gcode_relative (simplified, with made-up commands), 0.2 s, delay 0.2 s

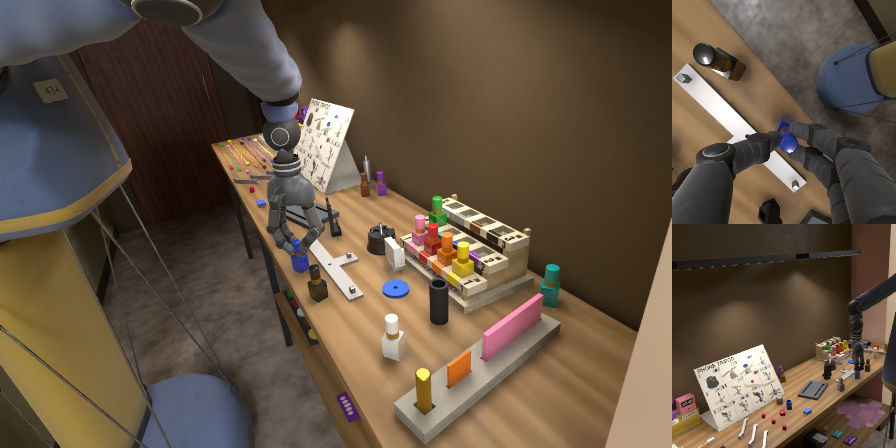R 588 -139 891, -5 0 -100, -87 49 4, 7, tips 0 -14 174, 15 16 176, -15 14 176. Base. Camera 639 -932 1323, 5 89 -45, 98 -12 -13

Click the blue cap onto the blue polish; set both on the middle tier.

G91 G1 X-0.5 Y0.1 Z8.3 A0.0 B0.0 C0.0 S0.0
M100 (thumb) 0.0 -2.6 1.6
M100 (index) 0.0 1.4 1.2
M100 (middle) 0.0 2.3 1.1
